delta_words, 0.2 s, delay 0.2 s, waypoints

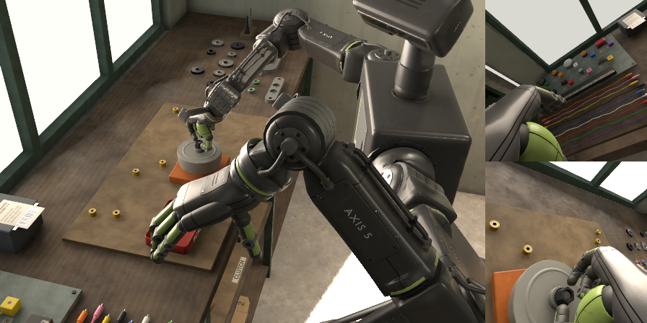R -106 869 1253, 0 100 0, -55 0 84, 16, tips 17 25 106, 17 68 107, 7 44 74, -10 40 66, -22 39 59. L -37 519 519, 0 100 0, 99 0 -12, 96, tips 15 12 123, 21 -106 124, 4 -106 125, -13 -107 122, -28 -104 102. Base. Camera 976, 1 59 81, 100 -1 0

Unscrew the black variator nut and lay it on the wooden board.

R right 1 down 1 near 3 cw 51 close 1t500502500i500498500m500500500r500500499l500500500 L right 0 B500500500
